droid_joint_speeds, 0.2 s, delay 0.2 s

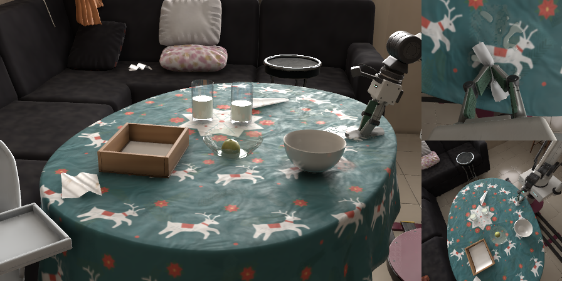R joints -14 0 155 -1 71 4, 381 81 733, 32 6 -94, 18 -98 0, 3. Torso joints 120. Camera 655 1503 1268, 10 -92 -38, -99 -11 1

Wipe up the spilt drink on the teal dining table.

[0.32, 0.01, -0.01, 0.11, 0.00, -0.34, 1.00, 0.000]
